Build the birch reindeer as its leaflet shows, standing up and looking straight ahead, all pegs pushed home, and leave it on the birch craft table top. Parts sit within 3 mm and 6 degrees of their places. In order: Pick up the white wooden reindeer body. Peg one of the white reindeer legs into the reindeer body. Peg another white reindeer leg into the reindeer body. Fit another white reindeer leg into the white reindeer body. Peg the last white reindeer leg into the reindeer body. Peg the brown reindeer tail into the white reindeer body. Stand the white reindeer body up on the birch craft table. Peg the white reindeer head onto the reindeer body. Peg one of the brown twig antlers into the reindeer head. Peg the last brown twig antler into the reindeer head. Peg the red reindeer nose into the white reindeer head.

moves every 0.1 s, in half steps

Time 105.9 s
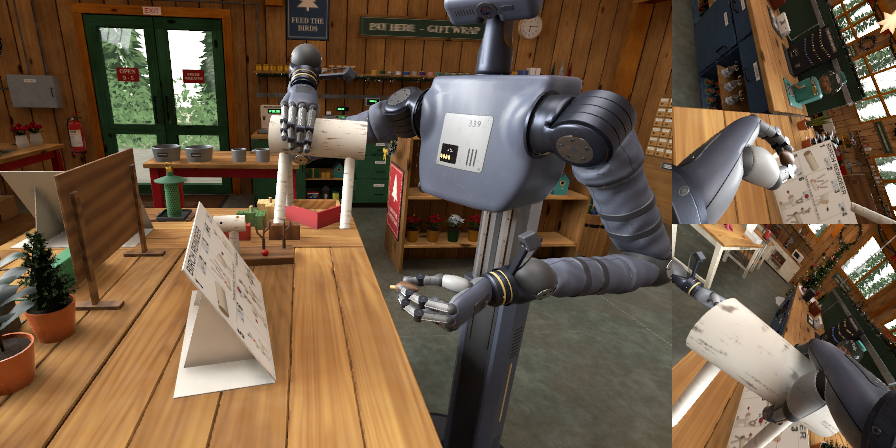C519 R485529462495599485503485401071t517503625i518595626m504581626r487585621l472598606e476543546 L533579399408495538537463585015t515469624i523441625m507438625r490457555l478458551e662578431

R514552445501516490500t500541497r500503500 L534516466532492495500
R514556441500518488500 L534518464534492494500t503478492i497514494
R515554443499518491500i500479502r501500500 L534518464535492493500t504477492i497515494
R514554445500516493500r500494500 L536518467535492493500
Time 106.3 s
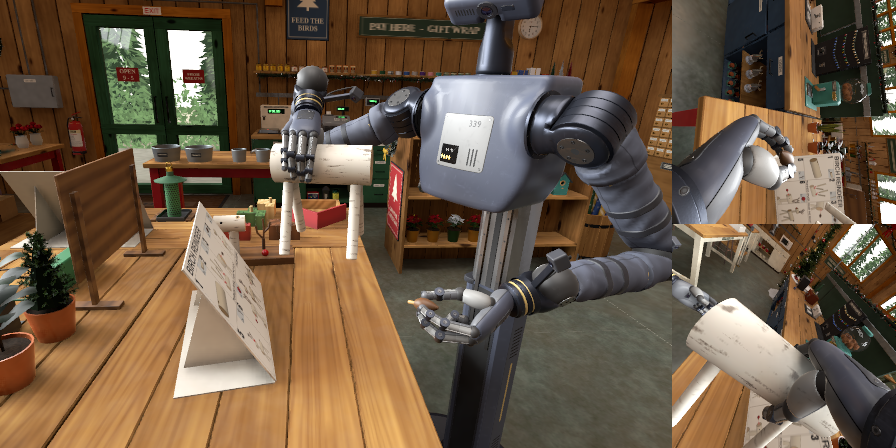C519 R489543449501599486489486402071t517503625i518595626m504582626r488587622l472598606e477550539 L541583390405490530530440574014t515469624i523441625m506438625r490457555l478458551e666575431

R514554445500514493500 L535516468534492494500m500509497
R515554443499514494500r499500500 L534516466534492494500t503476491m500509496
R515554443500514496500r500503500 L530516468530492496500i498516494
R516554444501514497500e519542454 L526514473527494495500t503475491
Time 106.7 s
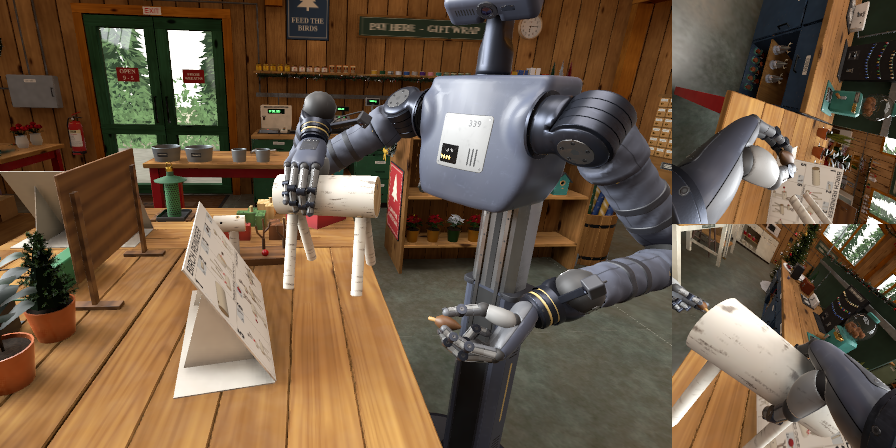C519 R492556436503599487478488403071t517503625i518595626m504582626r487585622l472598606e480558529 L549587383403487521523422558014t515469624i523441625m505439625r490457555l478458551e670571428

R516554444501512497500r500498500 L521510481523494496500i497516493
R516556444500510500500r500494500 L513508487517496497500
R516554444499510503500 L505506492511498498500
R516554444499510503500r500502500 L501502497506498499500
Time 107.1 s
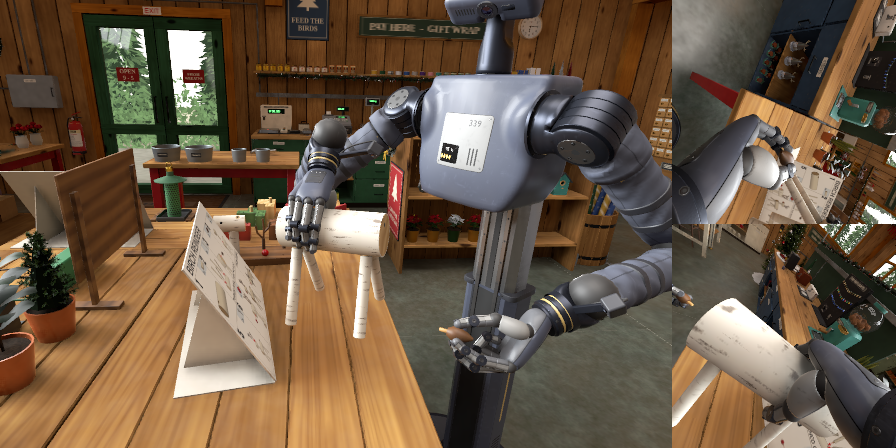C519 R495569424502599487469489405071t518503625i518595626m504581626r487584622l472598606e485566520 L551589379402487516519414547014t515469624i523441625m505438625r490457555l478458551e671570426

R515554443499508503500 L498500501
R516554444498506504500 L495498503
R517552446496504505500r500497500 L491500505
R517552446497504506500r500495500 L492500507
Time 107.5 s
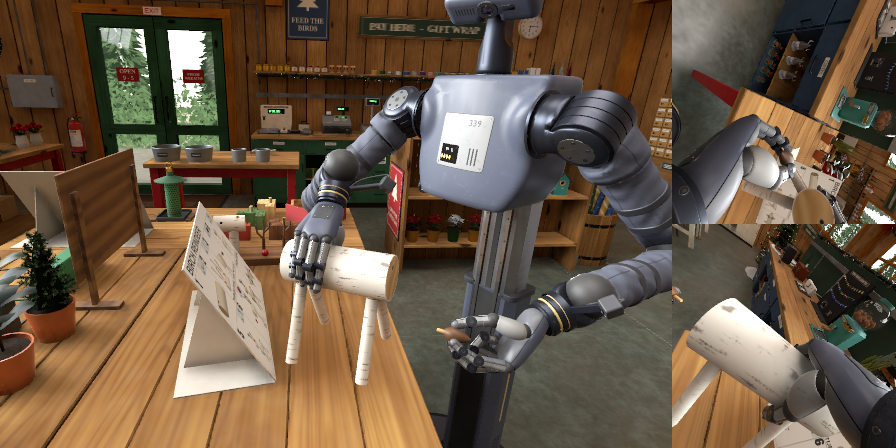C519 R498583411498599487465487407071t518503625i518595626m504582626r487586622l472598606e491572511 L550589380402487515519413546014t515469624i523441625m505438625r490457555l478458551e670571428

R516548451497502506500r500497500 L494500506
R512542461496502505500r500503500l501495502 L493498504
R508534474 L491498505
R506528487498500501500r501500500l501496502 L491498508
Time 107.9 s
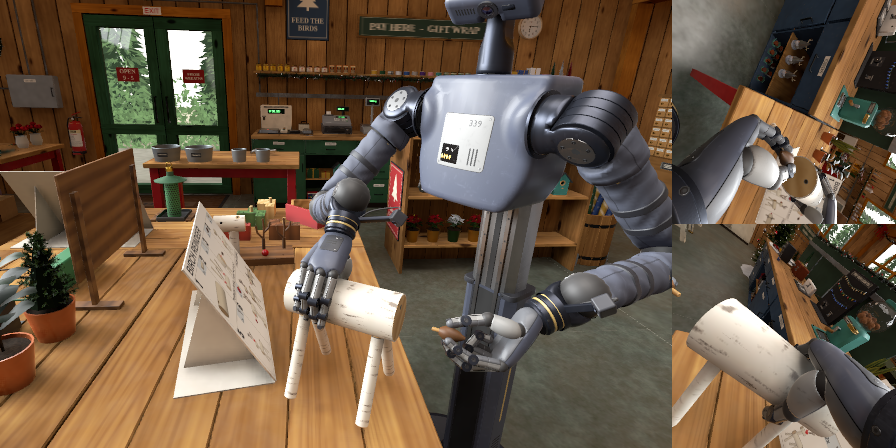C519 R501594402494599486464485408071t518503625i518595626m504582626r487586622l472596606e496577506 L548589380402487515519413546014t515469624i523441625m505438625r490457555l478458551e668573429

R502522496r501494499l500497501 L489498509
R502520499 L484500509
R501514502t498541497r500501500l500495502 L482500508
Rr499504500l501494502 L479500512
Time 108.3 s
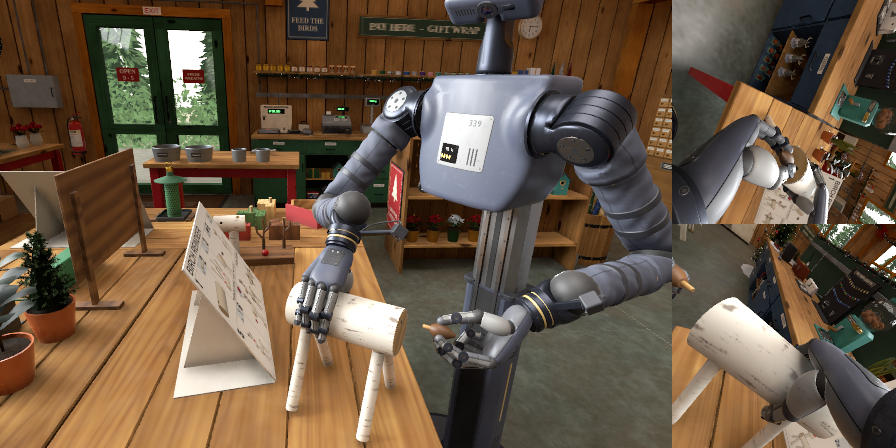C519 R501599401493599486464484408071t519502625i518595626m504581626r488584621l472597606e498578507 L545589382402487515519413546014t515469624i523441625m505438625r490457555l478458551e664576430

L476500514
Rr500498500 L473498513
Rt496541496r501494500 L480498509
hold
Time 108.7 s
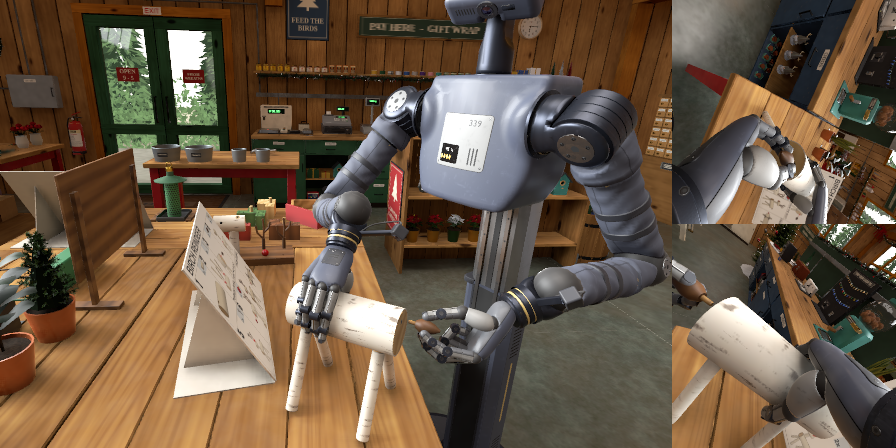C519 R501599402493599485464484408071t519502625i518595626m504581626r488584621l472596607e498578507 L540589385402487515519413546014t515469624i523441625m505439625r490457555l478458551e659580433

Ri501479501r500502500 L498500501
hold
Rt495541497l501494502
Ri501483502r500499500l501495502
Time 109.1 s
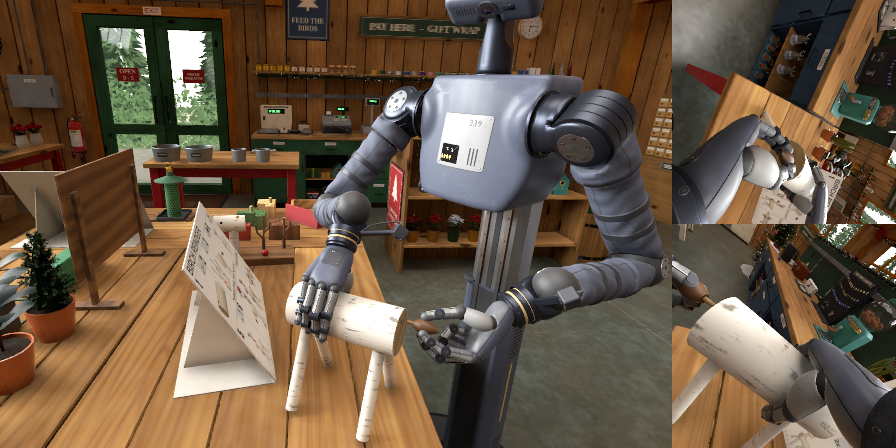C519 R501599402493599485464484408068t519503625i518591626m504581626r488586621l472596607e498578507 L540589385402487515519413546014t515469624i523441625m505439625r490457555l478458551e658580434

Rt494541497i501484502r500497500
L500500500
Ri501480501r500501500l501496501
hold
Lt502475491
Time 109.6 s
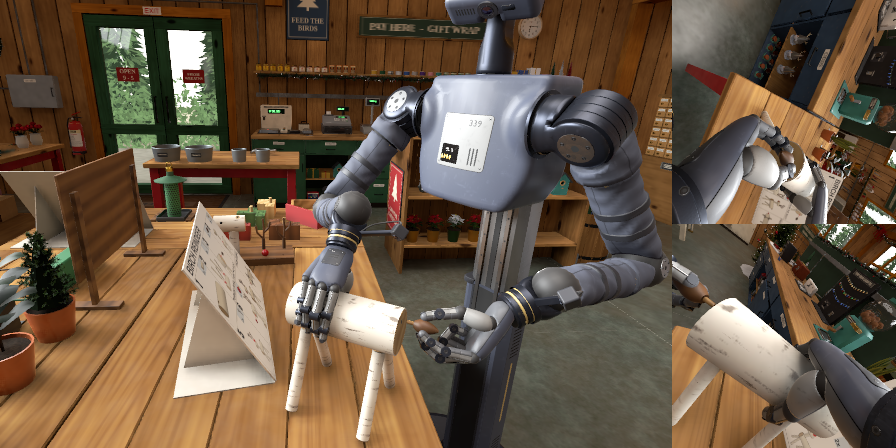C519 R501599402493599485464484408069t518502625i519592626m504581626r488585621l472597606e498578507 L539589385402487515519413546014t515469624i523441625m505439625r490457555l478458551e658581433

Ri501484502r500499500
L498500501
L493498504497498495500e491508501
Ri500481501r500501500 L490498506495498491500e486510504
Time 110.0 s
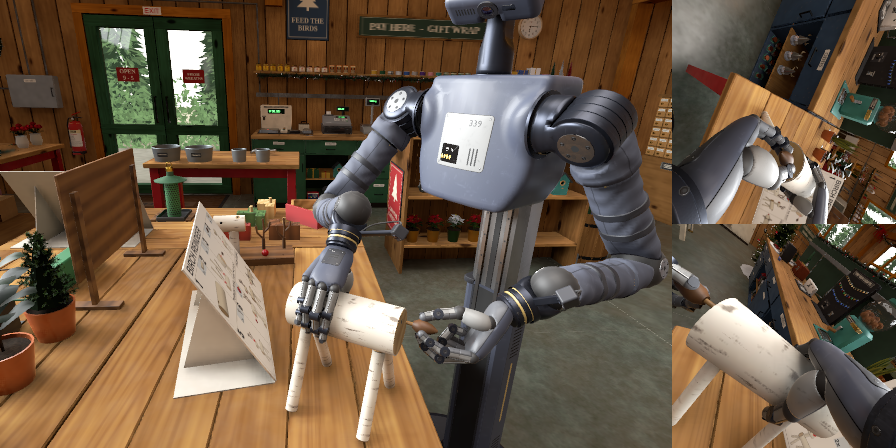C519 R501599402493599485464484408071t518502625i519594626m504581626r488585622l472597606e498578507 L539589385402488515517414547014t513469624i523441625m505438625r490457555l478458551e657581433

L493498504499498494500e489506504
hold
Ri501484502r500498500
hold
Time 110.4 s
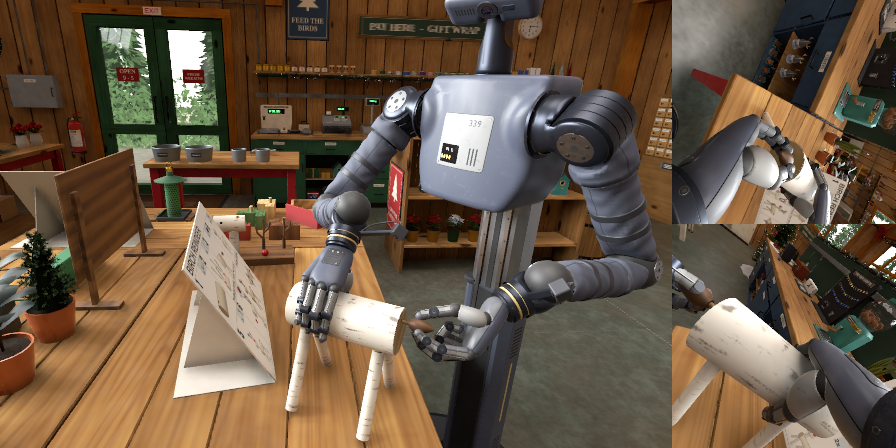C519 R501599402493599485464484408070t518502625i519592626m504581626r488585621l472597606e498578507 L538589385401491514515413548014t513469624i523441625m505438625r490457555l478458551e656582434

hold
Ri501481501r500502500 Le505500492
L498498501e506498487
L495498503e504498486
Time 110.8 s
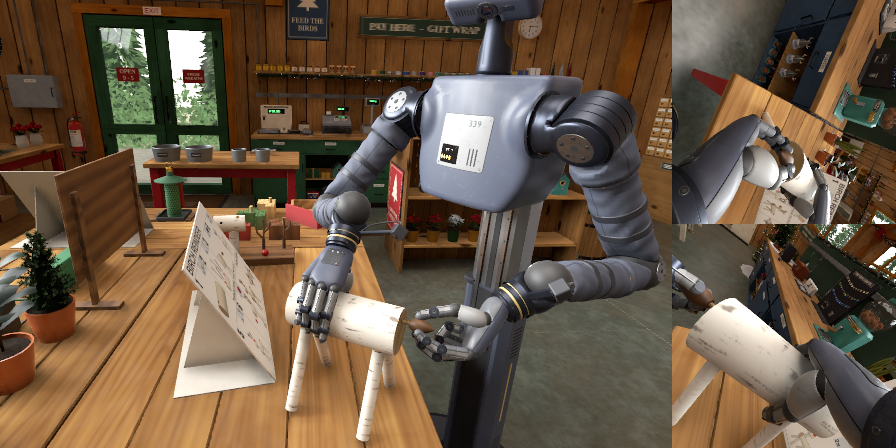C519 R501599402493599485464484408070t518502625i519592626m504581626r488585622l472597606e498578507 L538589385401491514514413548014t513469624i523441625m505438625r490457555l478458551e657582433

Ri500484501r500497500 L493498504e500502488
Rr500495500 L491500505t505476491m501510496e495504496
Rr500497500 L491500505
Rr500503500 L495500503
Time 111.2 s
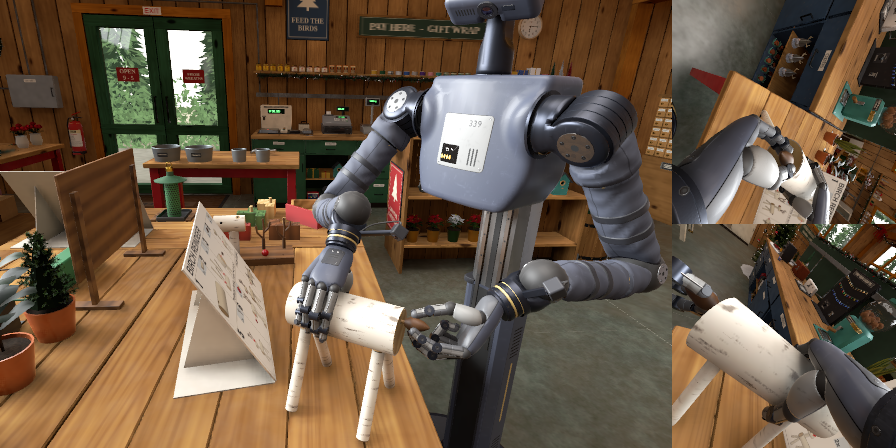C519 R501599402493599485464484408069t518502625i519591626m504581626r488584622l472597606e498578507 L536588386401491514515413548014t514469624i523441625m506438625r490457555l478458551e656582431

hold
hold
Ri501484502r500495500 L497498502t505471488i497518492m499512494
L493498504t506461481i497523489m499517492
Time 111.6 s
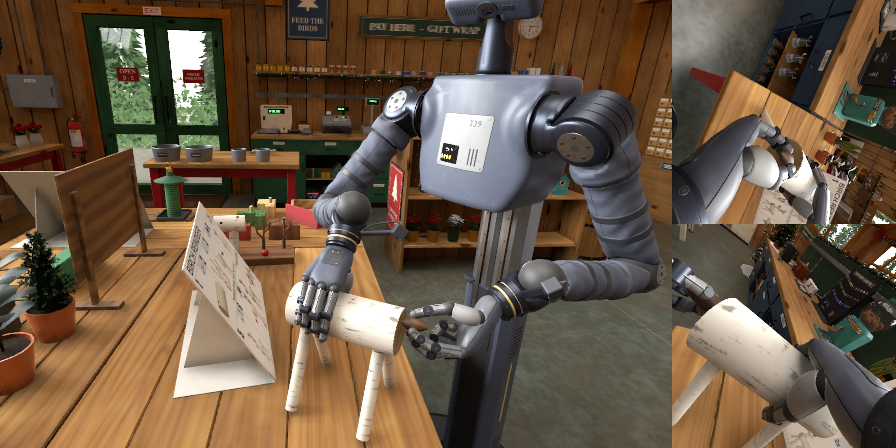C519 R501599402493599485464484408070t518502625i519592626m504581626r488586622l472597606e498578507 L535589386401491514514413548014t514469624i523441625m506438625r490457555l478458551e655583432

R502498499500502500500 L490498506t507460480m499518491e492506498
R503500498501502502500r500503500 L490498506i498524489e495504491
R507502496502500503500 L488500507e496504489
R509502495 L483500507e489506490
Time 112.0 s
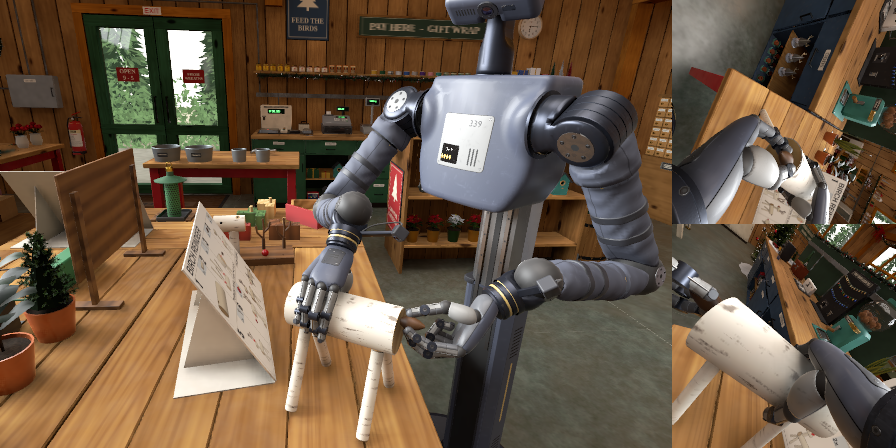C519 R500599402491599486464484408071t516502625i518593626m504581626r488586622l472597606e498578507 L534589387401491514514413548014t514468624i521441625m507438625r490457555l478458551e655583430

R513504495502500503500t499542496r500496500 L480498509e484510496
R515504494503500505500t500542497r500494500 L478498510500502500500
Rt502542497i502481502m500489497r500497500l501497501 L480498509t506459478i498522490m498519490
Rr500502500
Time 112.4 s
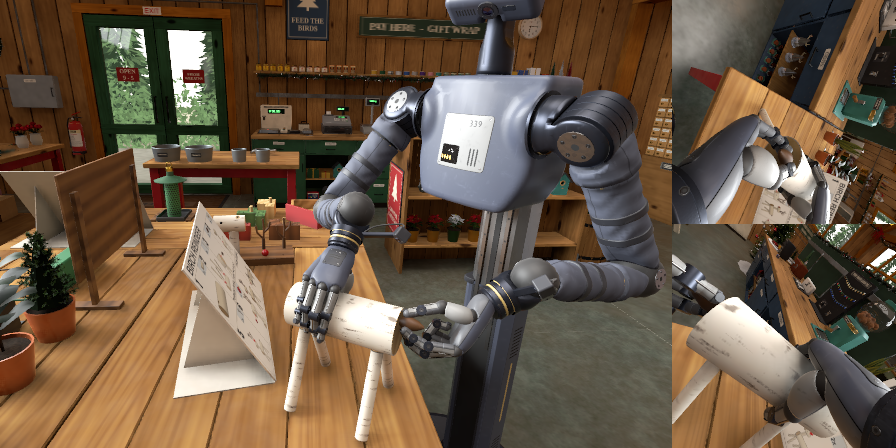C519 R500599401489598486463483408070t515502625i518594626m504581626r487584622l471597606e498578506 L533589387401492514514414548012t516467624i523441625m506439624r490457555l478458551e654584429

hold
Rr500499500 Lt505463480i493514493
Rr500496500
R512504497502498499500 L492502507
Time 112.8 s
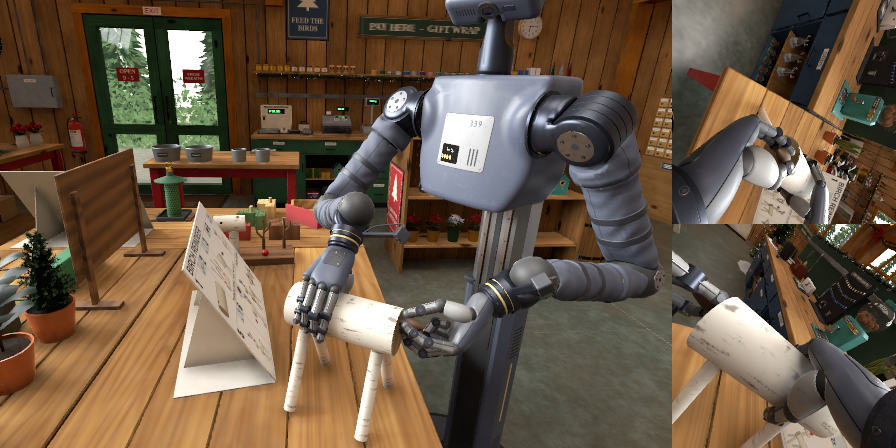C519 R500599401489599487463483408071t516502625i518594626m504581626r487585622l471597606e498578506 L532588387401492514514414549008t514465623i525446624m504437623r490457555l478458551e653584429

R508502498501498497500r500500499 L497504506
R506502499501498497500t501542497r500503500 L503506505
R503502501501500497500 L506506503i496516492
Rt499541497r500499500 L508506502
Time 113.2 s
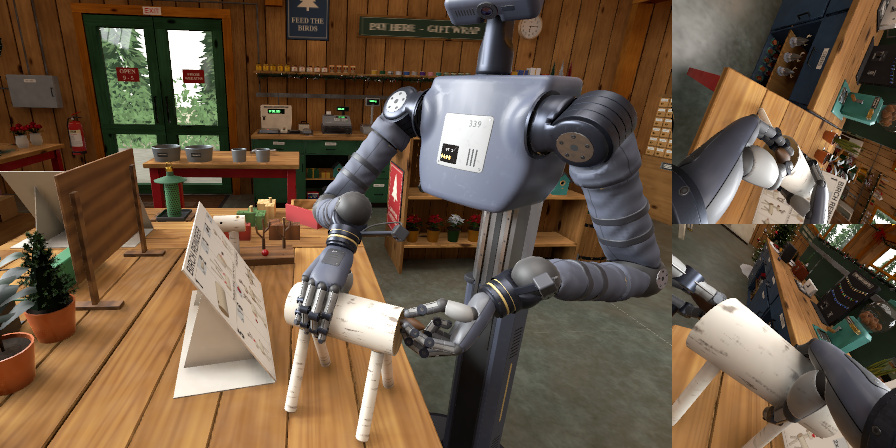C519 R501599401492599485465483408071t517502625i519594626m504581626r487587622l473597606e498578507 L533587387401491514515414549009t512464622i522446624m502436624r490457555l478458551e655584429

Rr500494500l499496502 L510508501
L508508502t502469483m502521490
Rt503542497i499482501r500499500l497495502 Lt502470483i503514494m501517492
Rr500502500l498496502
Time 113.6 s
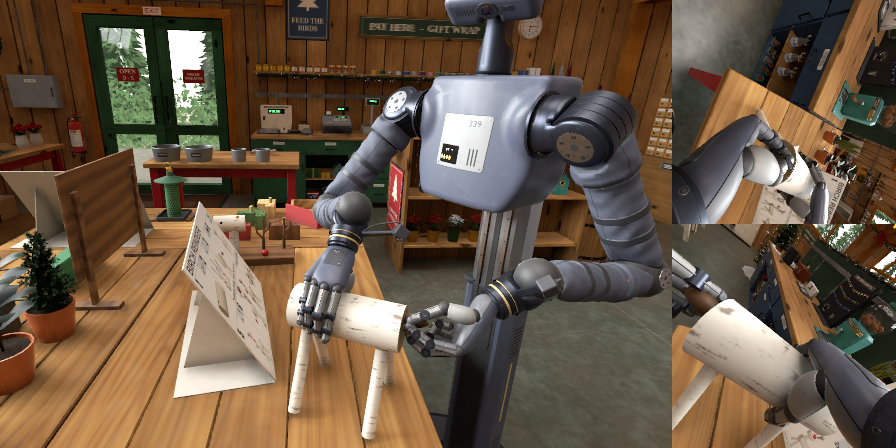C519 R501599401492599485466483407070t514502625i520593627m505581626r487585622l473599605e498578507 L534588387401491514515414548000t519457621i517448623m503442624r490457555l478458551e655583428

R494502501502506499500 Li502516493m502517491
Rt504542497i499484501r500497500l498495502 L505500504500500500500t500479489i501516494m502513494
Rr500494499l497496502 L504498502t500494497i499506498m501503498
L504498500t500503500i496501499m499498500
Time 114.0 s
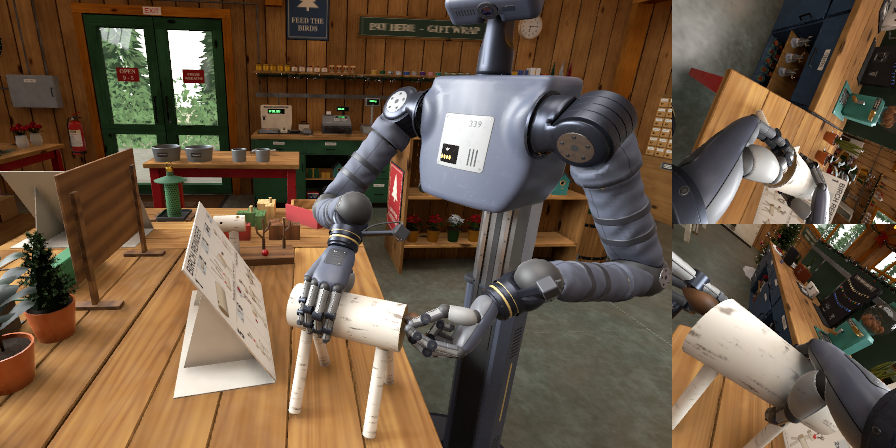C519 R502599402492599485467483407069t513502625i520592626m505582626r487585622l472598606e498578508 L534589387401491514514414548000t519454620i521445625m506444624r490457555l478458551e656583429

Rt506541497i499483501r500499500l498499501 Lt500504500i498499499m498496500
Rr500501500l499496502 L503500501t500504500i498498499m499497500
Lt499504501i498496500m499497500
Rr501497500l499495502 L502500503t496519503i500486501m500487500r500502504l500502504
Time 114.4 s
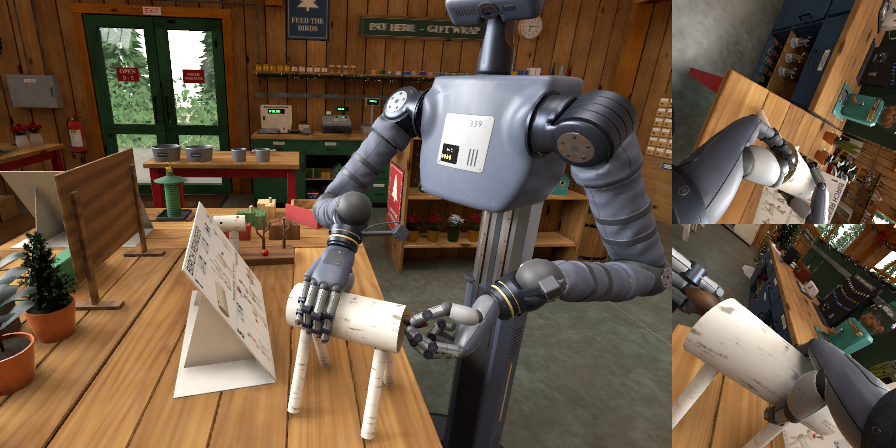C519 R501599402492599485466483407069t515503625i520592626m505582626r487586622l472599605e498578507 L535588386401491514515414548003t521458620i518443624m503439624r490457555l478458551e656583428

Ri499483501r501495500 L503502505t494525503i503486501m501483500l500501503
L502502508t493525502i504489501m502489501r500502507l501502506
Rm500487496r500499500l499489504 L502502508t496511501i504495501m502498501r500500504l501500503
L504502507t499500501r500500502l500500503
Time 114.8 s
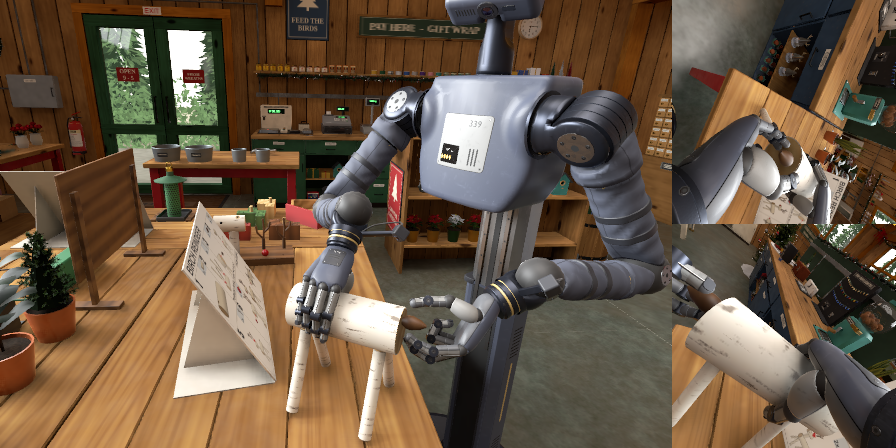C519 R501599402492599486465484408068t517504625i519592626m504582626r488585622l471595607e498578507 L535589388401491514515414548043t514485624i522428625m505425625r490459562l478460556e657582430

L504502507t501495501i502499500m501502500r500500502l500500502
Rt500540497i500482502l501493502 L502500508t501496500
L501500506r500500502
Li500499500r500500502l501500501
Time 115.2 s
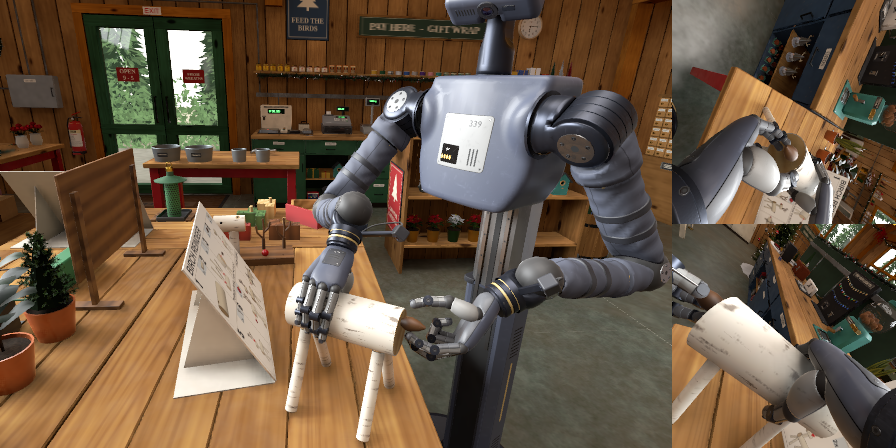C519 R501599402491599486465484408070t518503625i518594626m504581626r488585622l471592608e498578507 L536589389401491514515414548038t515480624i524427625m506426625r490459564l478460558e658581431

Rt499541497i500479502l501496501
Lr500501501
Lt500498500i500502500m500502500l500501501
Rt498541497m501488497l501497501 L499500494t500496500l500501500
L497500490t500498500l500500501
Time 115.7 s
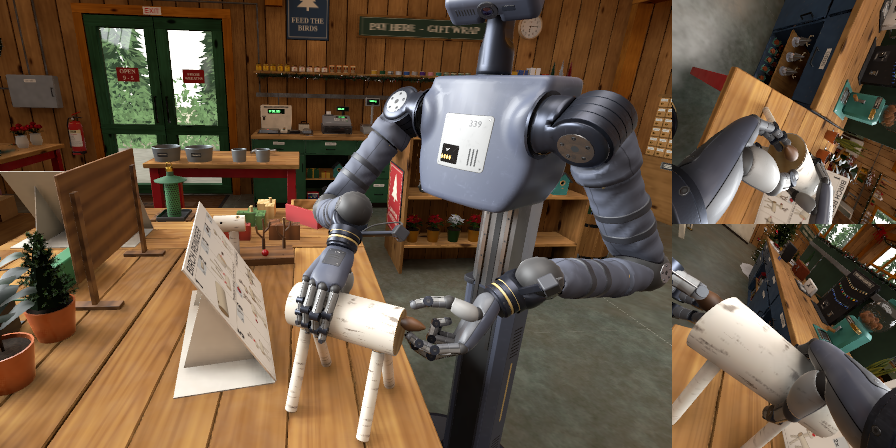C519 R501599402492599486464484408070t517503625i518595626m504582626r488585622l472592608e498578507 L536589389401491514515414548035t515478624i524428625m506428625r490460566l479461559e657582431

Ri500479502 L494502490t500495499i500503499m500503499l500500499
L494500490t500501500i500501500m500501500l500500501
Li500499500
L499500498m500499501
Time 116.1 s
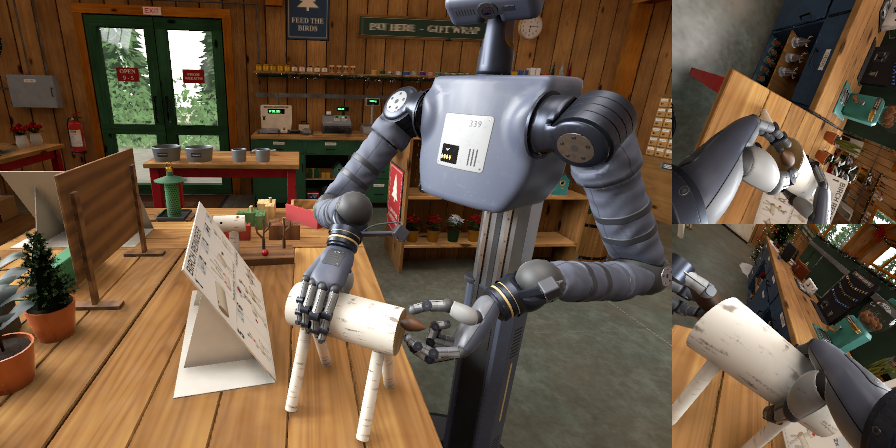C519 R501599402492599486464484408071t517503625i518595626m504582626r488585622l472593608e498578507 L535589387401491514515414548032t515477624i524430625m506429625r490460566l478461560e656582429

Rt497541497 Lt500497500i500504500m500503500
Lt500496500m500505500
Lt500496500m500505500l501500499
Lt500497500i500505500m500505500
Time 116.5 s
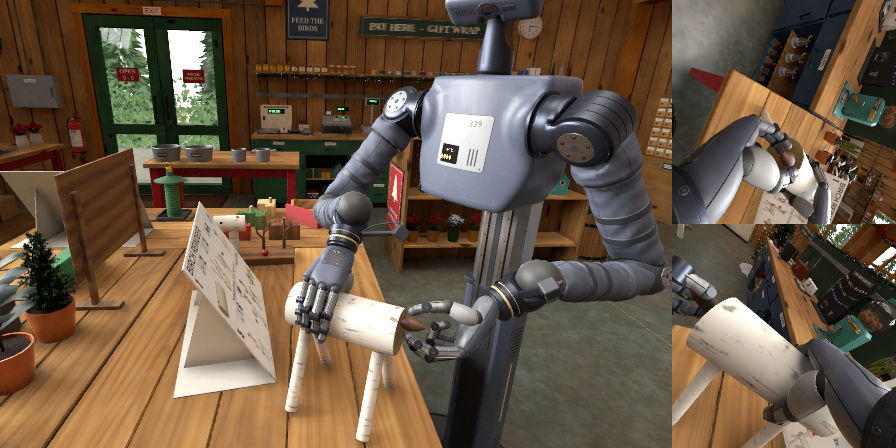C519 R501599402492599486464484408071t516503625i518595626m504582626r488585622l472593607e498578507 L535589387401491514515414548026t515474624i524433625m506433625r490460566l479461560e656582429

Lt500497500m500505500
Lt500497500i500505500m500505500
Lt500497500i500505500m500505500
Lt500496500i500505500m501500500
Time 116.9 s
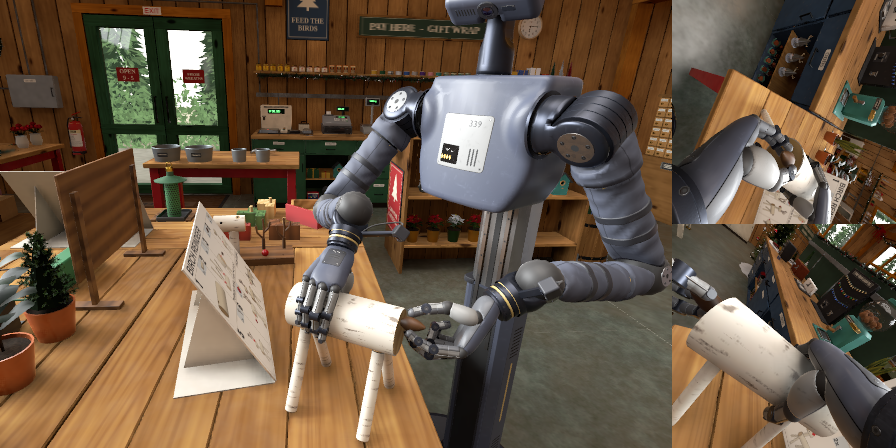C519 R501599402492599486464484408071t516503625i518595626m504582626r488585622l472593607e498578507 L535589387401491514515414548018t515471624i524438625m506438626r490460566l479461559e656582429

Lt499500500i500501500m500501499
Lt500494498i499502499m500504498
Lt501489497i499505498m500508497r500500497l500500497
Lt501488497
Rt496541497i500478502r501499500 Li499506498r500500497
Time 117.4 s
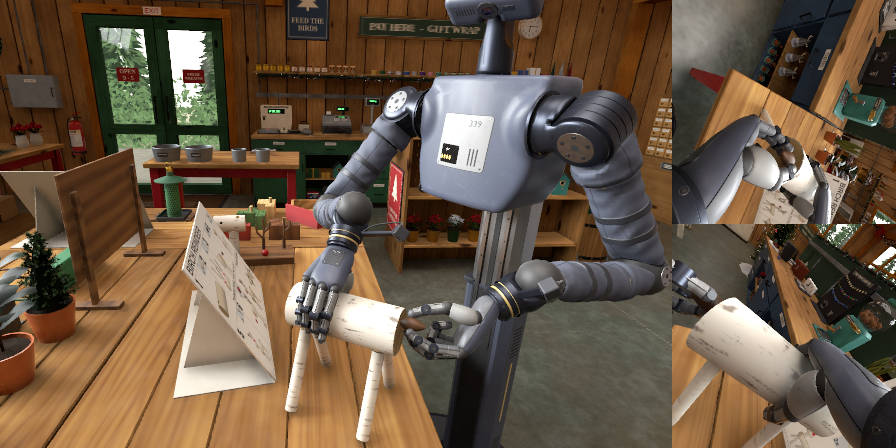C519 R501599402492599486464484408071t516503625i518595626m504582626r488585622l472593607e498578507 L535589387401491514515414548016t515470624i524440625m507439625r490460563l479461557e656582429

Lr500500497l501499497
hold
Lr500500497
Lr500499497l500500498
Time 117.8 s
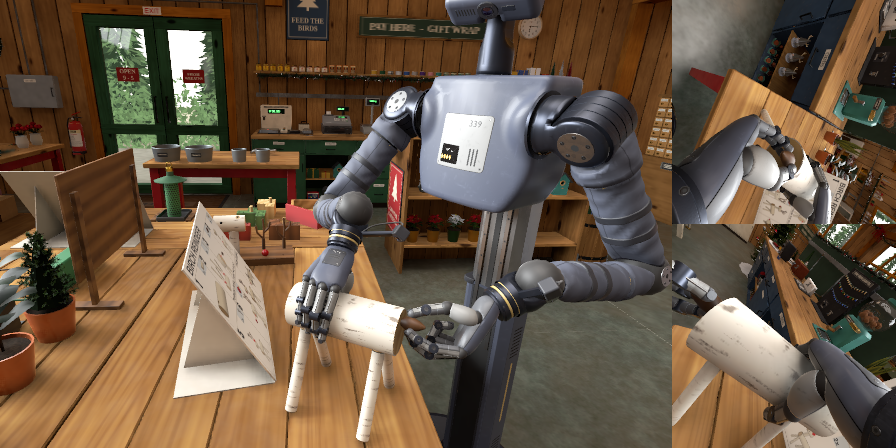C519 R501599402492599486464484408071t516502625i518595626m504582626r488585622l472593607e498578507 L535589387401491514515414548016t515470624i524440625m507439625r490460560l479460554e656582429

hold
L502500499r500499498l500500498
L503500498
L505500497
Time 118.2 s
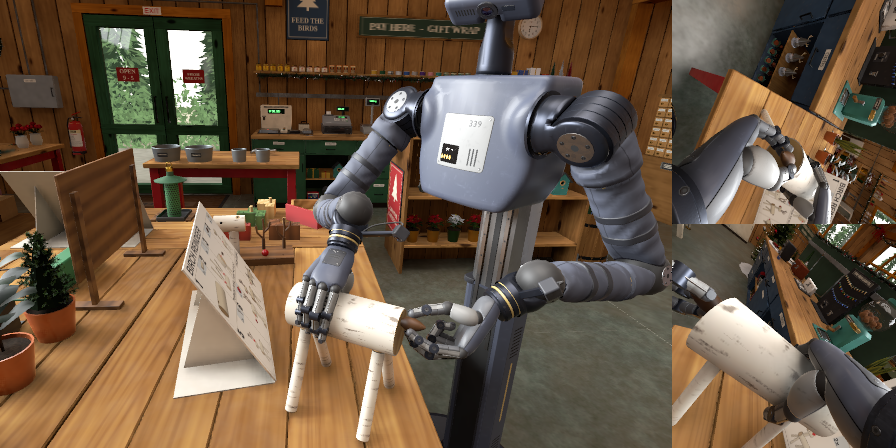C519 R501599402492599486464484408071t516502625i518595626m504582626r488585622l472593607e498579507 L535589387401491514515414548016t515470624i524440625m507439626r490459557l479460552e657582429

L507500496t502487496i499506498m499508497r499499499l500499499
Lt502485496i499507498m499509497
Lt502484495m499510496
Lt502487496i499505498m500508496r500499499l500499499
Lt501490497i499503499m500507497
R500506500t497531499i500484502m501491498r500498500l501498501 Lt501492498m500505498
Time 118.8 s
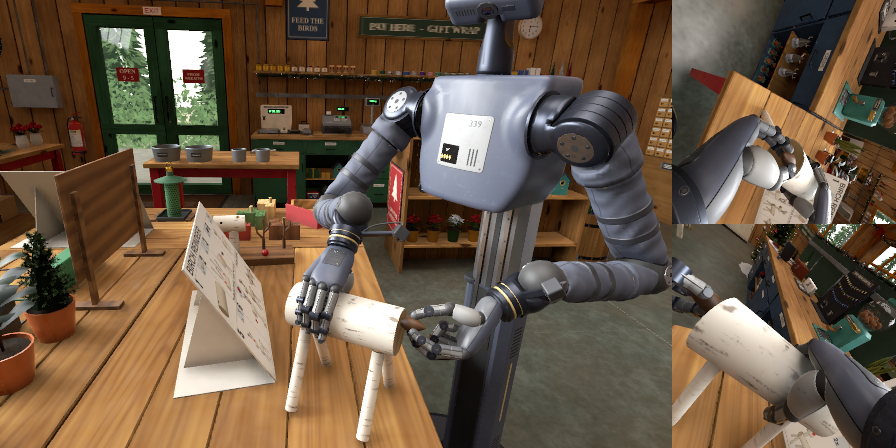C519 R501599402492599486464484408071t516502625i518595626m504582626r488585622l472594607e498578507 L536589386401491514515414548014t515469624i524441625m506439625r490458556l478458551e657582428

Rt499510501i500495501m500497500r500499500l500499500 Lt500497500i500501500m500502500
Rt500499500i500501500m500501500r500501500l501500500 Lt500501500i500499500m500499500r500501501l500501501
Rt500498500i500502500m500502500r500503500l501499501 Lt500502500i500498500m500498500
Rt500499501i500501501m500503500r500504500l500503499 Lt500502500i500497500m500497500
Rt500501501i500500501l500501500 Li500498500
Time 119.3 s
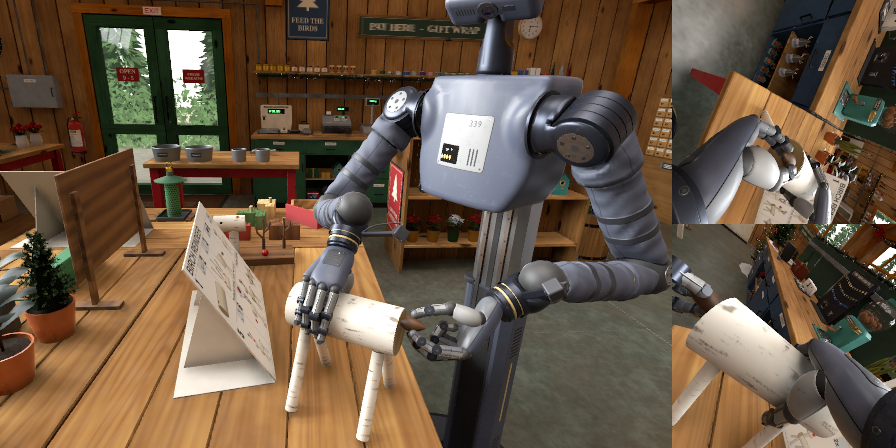C519 R501599401492599486464484408082t516496624i518600625m504584626r488588622l472597606e498578507 L536589386401491514515414548018t515471624i524439625m506437626r490459557l478459552e658582428

Rr500501500 Lt500501500
R501506502500500500500t500507502i500495502 Li500498500m500498500r500500502l501500501
Rt499505502i500495502m500506500r500506500l500503498 Lt500502500i500495500m500496499l501501504
Rt499504501i501497501m500514499r500510500l500505497 Li500495500r500501506l501501503
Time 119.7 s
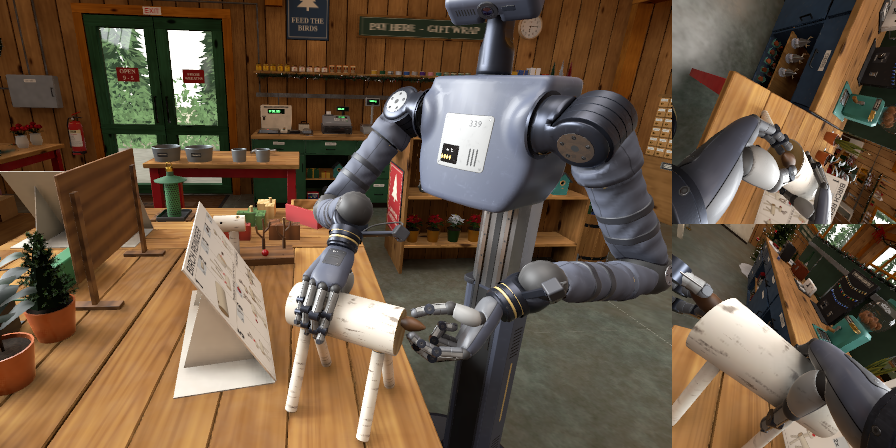C519 R501599402492599486464484408094t515489623i518606624m504589626r488592622l472598605e498578507 L536589386401491514515414548024t515473624i524435625m506433625r490459559l478460554e658582428

Ri502497501 Li500496500r500501504l501501506
Rt500506502i503497501m500499499r499503500l501499501 Lt500501500l500501504
Rt499515504i502492503m500491500r499496500l501493504 Lr500500502l500500504
Rt500527504i500485504m500487499 Lr500500502
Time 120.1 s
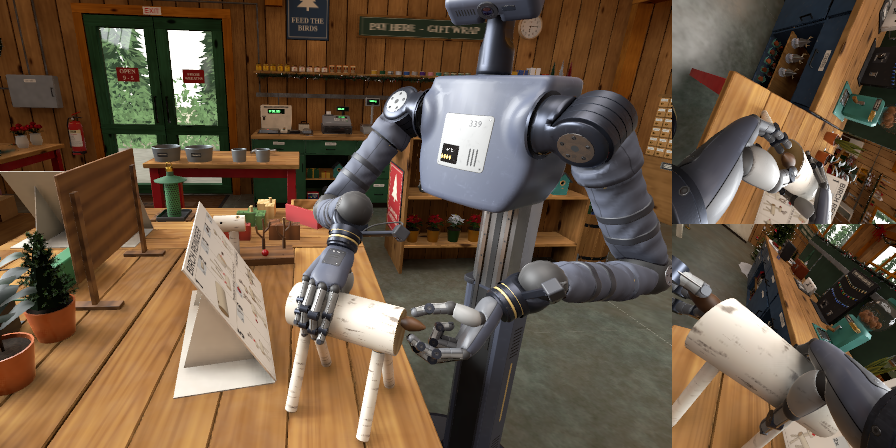C519 R501599401492599486463484408094t515489623i521606624m504590625r487596622l472597606e498578507 L536589386401491514515414548027t515474624i524432625m506432625r490460563l478461559e658582428

Rt500510503i500498501m500501500r500503500l500501500 Lt500503500i500497500m500497500r500500502
Rt500503501i501498501m500503500r500499500l500501500 Lr500500502
hold
Rt499501500m500501500
Rt500502501i500497501l500501500 Lt500503500i500497500m500497500
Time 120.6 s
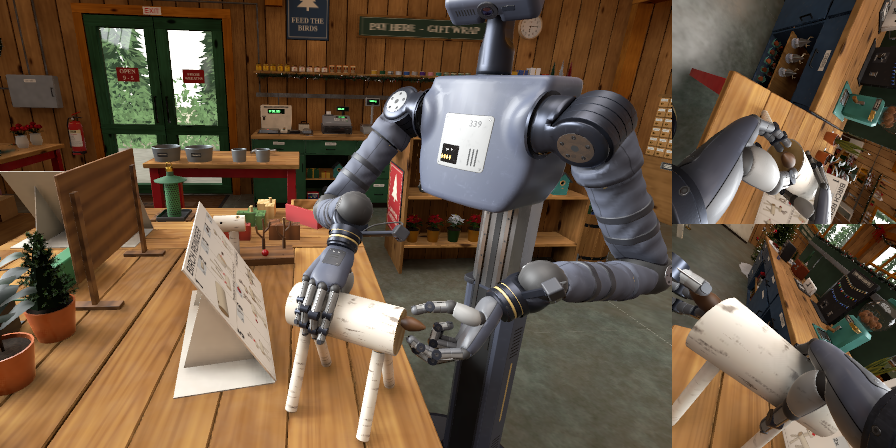C519 R501599402492599486464484408094t515490624i521607624m504591625r487594622l472598606e498578507 L536589386401491514515414548032t515477624i524429625m506429625r490460566l478460560e658582428

Rt500501500i500499500r500501500
R500506500t500499500i500501500r500503500
Rt500501500m500502500r500504500l500501499
Rt499500500m500504500r500505500l500502499
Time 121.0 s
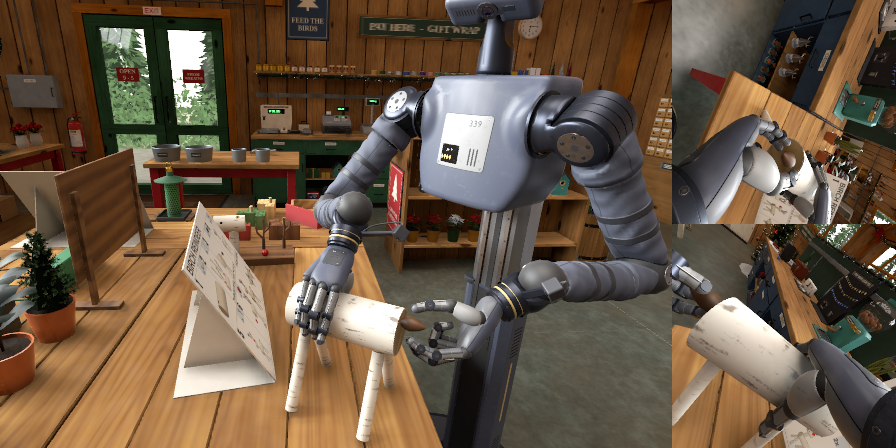C519 R501599402492599486464484408096t516486622i521608623m504592625r487597622l472600605e498578507 L536589387401491514515414548038t515479624i524427625m506426625r490460566l478460560e658582428

Rm500503500r500503500
Rt500501501l500502499
Rt500501501
Ri500498501
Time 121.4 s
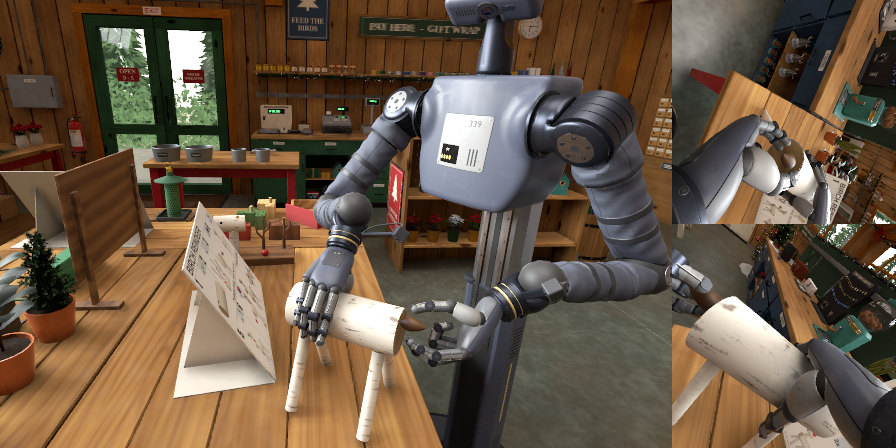C519 R501599401492599486464484408096t515486622i521608623m504595625r487599622l472602604e498579507 L536589386401491514515414548038t515479624i524426625m506426625r490460566l478460560e658582428

hold
hold
Rt500501501
Ri500497501
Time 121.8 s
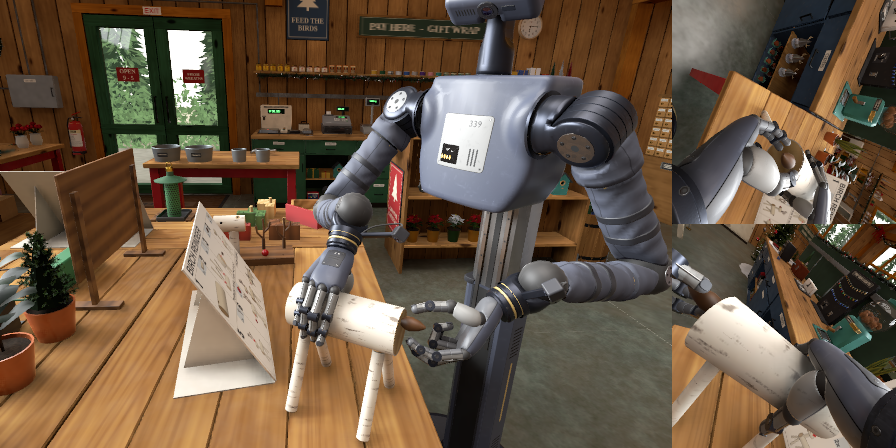C519 R501599401492599486464484408096t515487623i521608623m504595625r487599622l472602604e498579507 L536589386401491514515414548038t515479624i524426625m506426625r490460566l478460560e658582428

hold
R501498502t500501500m500502500r500502500l500501499 L504500500
R502476503 L522506494
R504450507t500499500m500502500 L542512489
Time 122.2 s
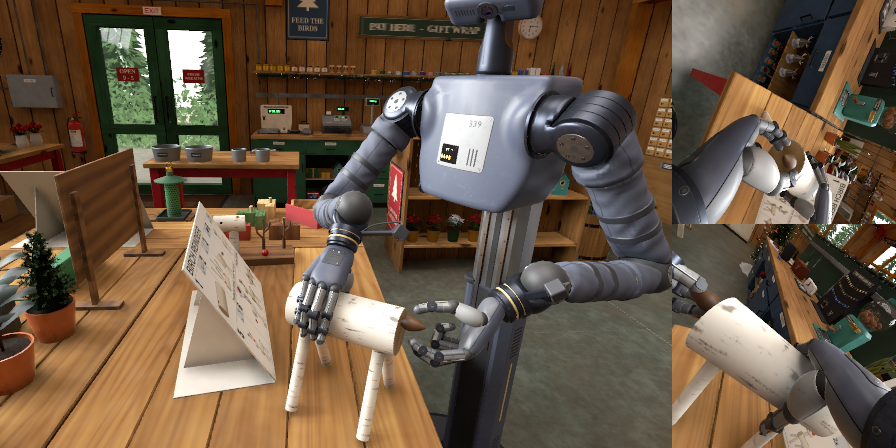C519 R501599402492599486464484408096t515487623i521607624m504596625r487600622l473601604e498578507 L537589386401491514515414548038t515479624i524426625m506426625r490460566l478460560e660580428

R508436509m500503500r500503500l499503498 L553512487
R509436511t500511502i500492501m500496500r500497500l499495502e478478487 L551512488
R502438522503498501500i500491501r500494500e474476495 L530508492
R492444537506496499500i500493501r500491500l500496502
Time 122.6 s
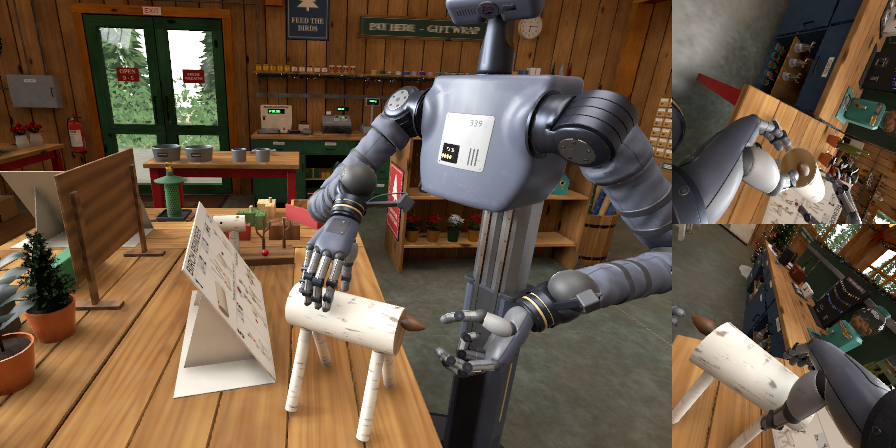C519 R502583405491599486465484408086t515495624i521598625m504594625r487599622l473593608e494574505 L548592384401491514515414548038t515479624i524426625m506426625r490460566l478460560e670571424

R483448561508492498500t500505500i500494500r500496500
R476448581510490497500t500503500i500498500m500499500r500497500 L498500501
R472452598514488496500t500514501i500493501m500496500
R471454605516488495500t500504500i500498500m500499500
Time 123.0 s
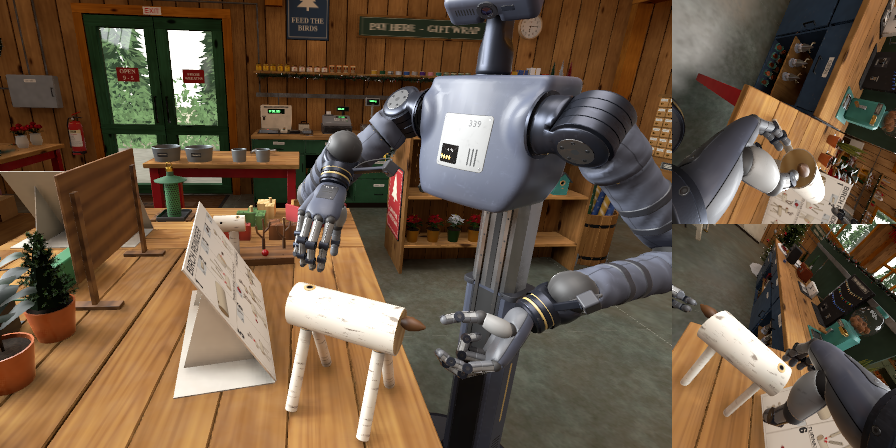C519 R498574419494599492470490405078t516500625i521594625m504592625r487594622l473594607e486568514 L547592383401491514515414548038t515479624i524426625m506426625r490460566l478460560e670571424

R468454607516488495500t500511500i500493500m500497500
R465458606514486496500t499494499i500502499m500502500
R460464605514486496500
R454470604513486495500
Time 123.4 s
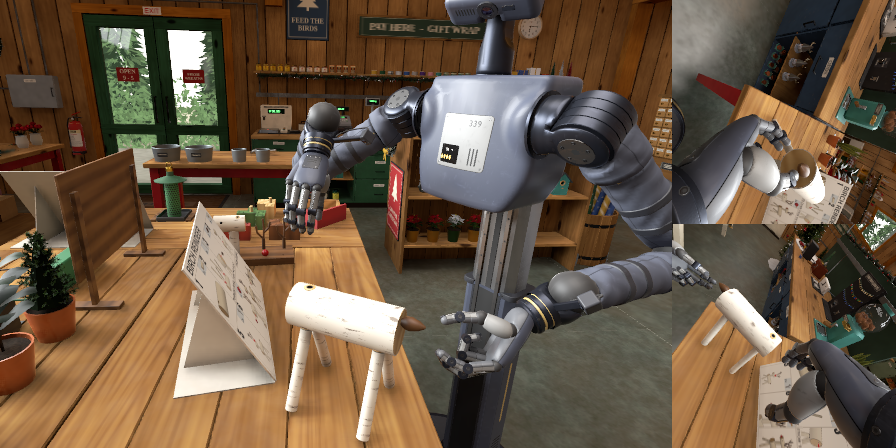C519 R489563446496600503481502402072t515504624i521591625m504591625r487593622l473594607e481558533 L548592383401491514515414548038t515479624i524426625m506426625r490460566l478460560e670571424

R450474604510486494500
R446480601510486494500
R439486598509484495500
R434492597507484496500
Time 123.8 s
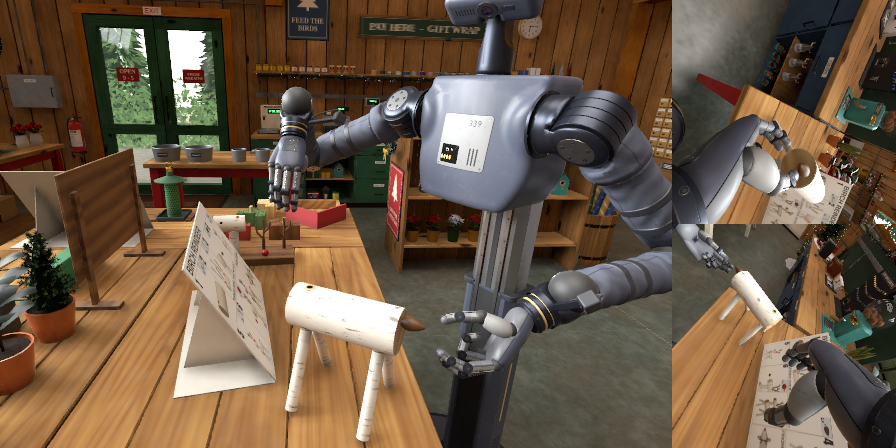C519 R477558468499600510492510401076t514501624i521592625m504592625r487593622l473594607e484547556 L548592384401491514515414548038t515479624i524426625m506426625r490460566l478460560e670571424

R430498597507486496500
R427504596507486496500e532462562
R429510595504486495500
R430516594502486496500
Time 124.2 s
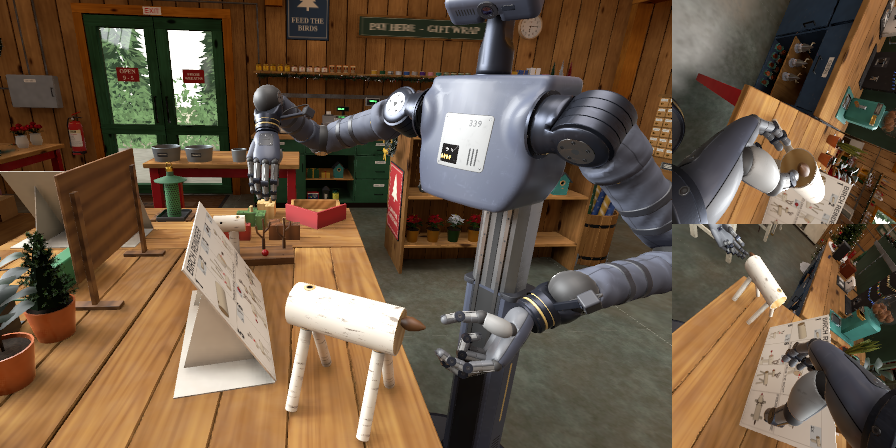C519 R461559490501599513504513401076t514501624i521592625m504592625r487593622l473594607e491538571 L548592383401491514515414548038t515479624i524426625m506426625r490460566l478460560e670571424

R431522596502488499500
R434528597502490499500e523484528
R438532597500492500500e520496518
R440538596501492502500
